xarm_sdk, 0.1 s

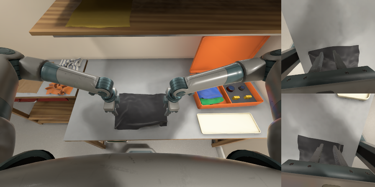R 420 -162 856, 0 3 -100, -100 1 0, 43. L 420 153 855, 0 -3 -100, 100 -1 0, 42. Base. Head 0 58. Camera 124 0 1538, 53 0 -85, 0 -100 0
right.set_servo_cartesian([419.5, -161.9, 855.9, 179.9, 1.6, -90.4])
right.set_gripper_position(286)
left.set_servo_cartesian([420.1, 153.4, 855.3, -179.8, 1.6, 89.5])
left.set_gripper_position(276)
base.move(0.0, 0.0, 0.0)
head.move(0.0, 58.1)

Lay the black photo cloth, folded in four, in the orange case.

right.set_servo_cartesian([428.8, -162.0, 838.0, 179.9, 1.2, -91.0])
left.set_servo_cartesian([431.0, 153.2, 838.0, -180.3, 1.3, 89.4])
base.move(0.0, 0.1, 0.0)
head.move(-0.2, 58.0)
